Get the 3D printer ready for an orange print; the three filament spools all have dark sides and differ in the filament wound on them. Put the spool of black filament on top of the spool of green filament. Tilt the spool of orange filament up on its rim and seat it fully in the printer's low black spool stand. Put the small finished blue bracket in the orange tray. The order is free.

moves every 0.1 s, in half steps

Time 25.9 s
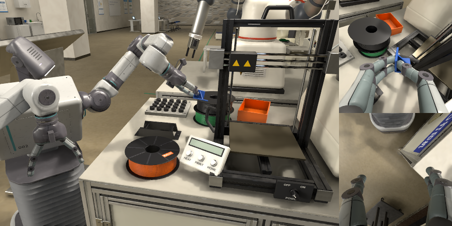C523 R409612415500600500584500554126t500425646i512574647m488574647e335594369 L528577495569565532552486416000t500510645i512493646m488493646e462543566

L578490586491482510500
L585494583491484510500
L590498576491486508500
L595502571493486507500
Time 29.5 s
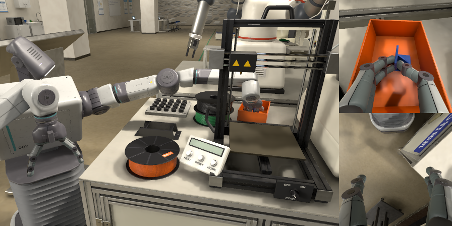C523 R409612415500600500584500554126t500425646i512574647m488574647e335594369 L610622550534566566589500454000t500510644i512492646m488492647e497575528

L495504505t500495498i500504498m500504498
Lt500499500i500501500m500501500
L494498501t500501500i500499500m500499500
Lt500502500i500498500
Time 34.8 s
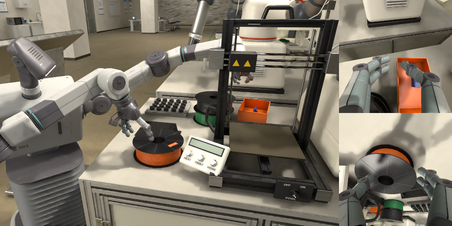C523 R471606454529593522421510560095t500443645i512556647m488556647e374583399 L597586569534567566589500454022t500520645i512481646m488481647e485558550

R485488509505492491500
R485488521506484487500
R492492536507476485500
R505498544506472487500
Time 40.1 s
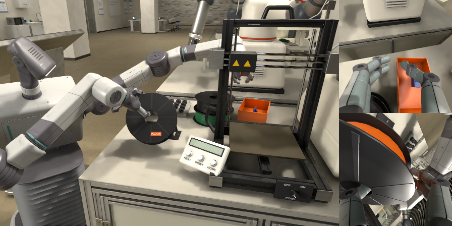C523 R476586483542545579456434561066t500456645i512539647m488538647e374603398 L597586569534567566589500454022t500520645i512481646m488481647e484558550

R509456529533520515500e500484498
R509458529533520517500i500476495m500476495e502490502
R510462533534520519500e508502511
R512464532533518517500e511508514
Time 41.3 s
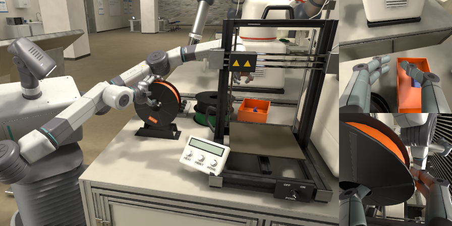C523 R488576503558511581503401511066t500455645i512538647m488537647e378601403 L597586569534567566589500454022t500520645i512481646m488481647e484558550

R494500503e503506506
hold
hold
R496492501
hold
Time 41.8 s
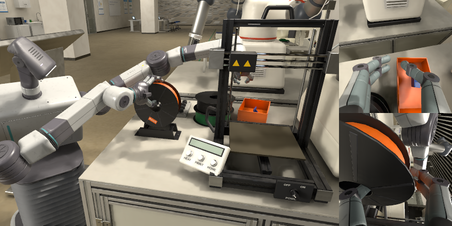C523 R488577503558510581503401511066t500455645i512538647m488537647e378601403 L597586569534567566589500454022t500520645i512481646m488481647e484558550

R494492501500498498500
R494494501502496498500
R496494499504494497500
R496494499504494497500
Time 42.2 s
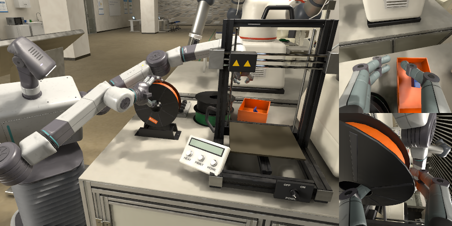C523 R488577503556509583501400509066t500455645i512538647m488537647e378604404 L597586569534567566589500454022t500520645i512481646m488481647e484558550

R496498501502496500500
R496500501
R496500501
R496500501
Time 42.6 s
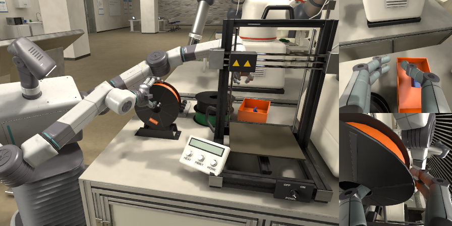C523 R488578503554508584501400509065t500455645i512538647m488537647e379606405 L597586569534567566589500454022t500520645i512481646m488481647e484558550

R496498501
R496498501
R494500501
R494500501
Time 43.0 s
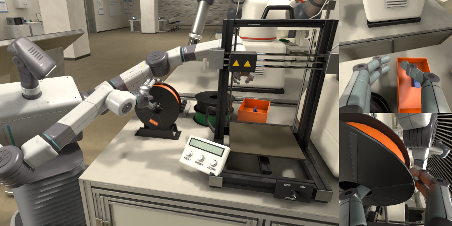C523 R488580503554508584501400508065t500455645i512538647m488537647e378607405 L597586569534567566589500454022t500520645i512481646m488481647e484558550

R496502501
R496504501
R496504501
R494504501
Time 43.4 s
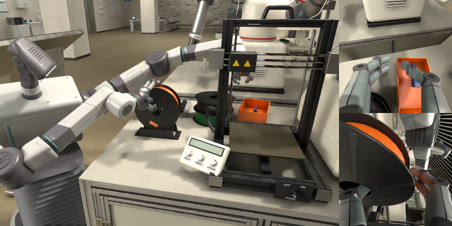C523 R488582503554508584501400508066t500455645i512538647m488537647e378608405 L597586569534567566589500454022t500520645i512481646m488481647e484558550

R494504501
R496504501
R496504501
R496504501
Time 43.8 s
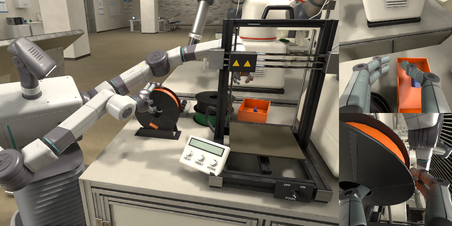C523 R488584503554508584501400508065t500455645i512538647m488537647e378610405 L597586569534567566589500454022t500520645i512481646m488481647e484558550

R496504501
R496506501e500502502
R496494501e503504506
Rt500533493e503506508
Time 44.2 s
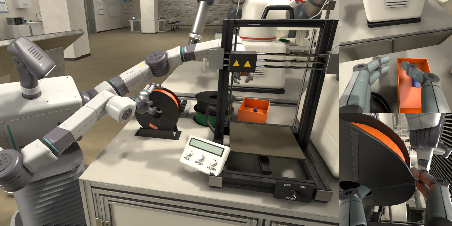C523 R487585503554508584501400509065t500455645i512538647m488537647e378610405 L597586569534567566589500454022t500520645i512481646m488481647e484558550

Rt500532494
hold
hold
hold
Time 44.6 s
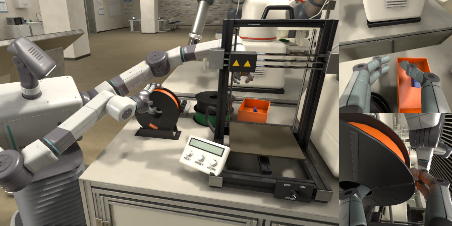C523 R488585503554508584502400508065t500455645i512538647m488537647e378610405 L597586569534567566589500454022t500520645i512481646m488481647e484558550

R496496501t500528496i500480496m500480496
Rt500512499i500492499m500492499
Rt500499500i500501500m500501500
R498496500t500499500
Rt500499500i500502500m500502500
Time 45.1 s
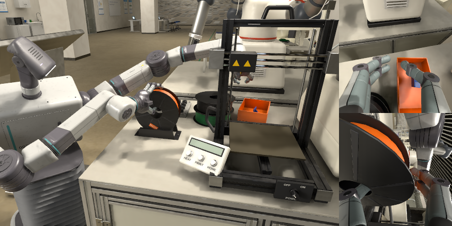C523 R488585503554508584501400508070t500452645i512540647m488538647e378610405 L597586569534567566589500454022t500520645i512481646m488481647e484558550

Rt500499500i500502500m500502500
Rt500497500i500505500m500505500
Rt500496500i500507500m500509500
Rm500507500
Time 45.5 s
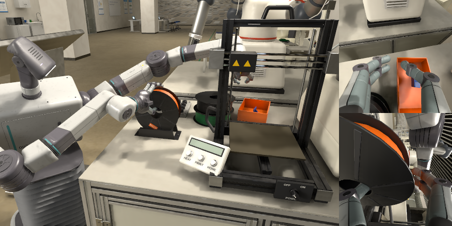C523 R488585503554508584501400508077t500449645i512544647m488543647e378610405 L597586569534567566589500454022t500520645i512481646m488481647e485558550

Rt500500501
R496496501i500502500m500503500
R495496495t500496500i500507500m500507500
R491496485t500496500
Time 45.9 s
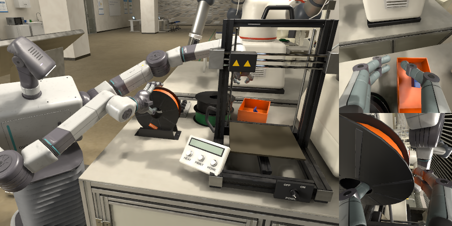C523 R488585502554508584501400509084t500448646i512549647m488549647e378610405 L597586569534567566589500454022t500520645i512481646m488481647e485558550

R489496469
R486496454
R481496438
R478496429
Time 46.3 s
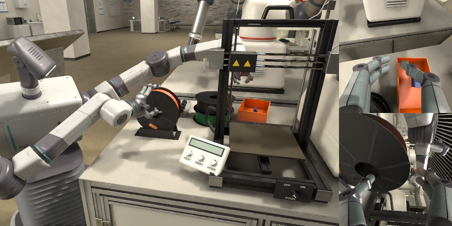C523 R485585492554508584501400508091t500445646i512553647m488553647e374613400 L597586569534567566589500454022t500520645i512481646m488481647e485558550

R479496424e473516470
R481496426e473514472
R484496442
R487496460
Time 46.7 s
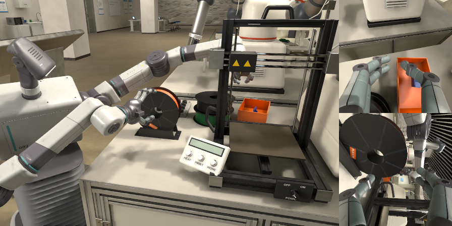C523 R482585476554508584501400508091t500445646i512553647m488553647e367616393 L597586569534567566589500454022t500520645i512481646m488481647e485558550

R491496481
hold
hold
hold
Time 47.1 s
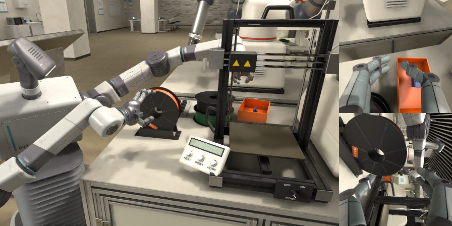C523 R481585474554508584501400508091t500445646i512553647m488553647e366617392 L597586569534567566589500454022t500520645i512481646m488481647e485558550

R498498500 L494496501
hold
hold
hold
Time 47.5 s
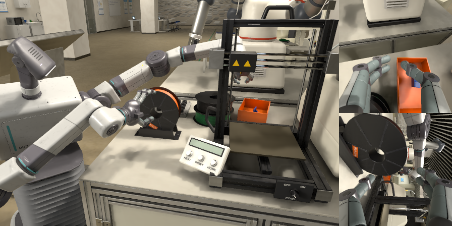C523 R481585474554508584501400508091t500445646i512553647m488553647e366617392 L597586569534567566589500454022t500520645i512481646m488481647e485558550

done
